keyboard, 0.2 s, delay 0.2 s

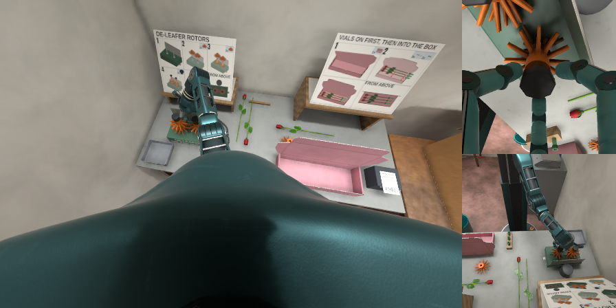R -188 679 476, 1 100 0, 92 -1 39, 43, tips 0 -30 152, 26 15 152, -26 15 153. Base. Camera 863, 0 93 38, 100 0 0

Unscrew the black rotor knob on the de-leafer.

> e24 z2 index 1 0 0
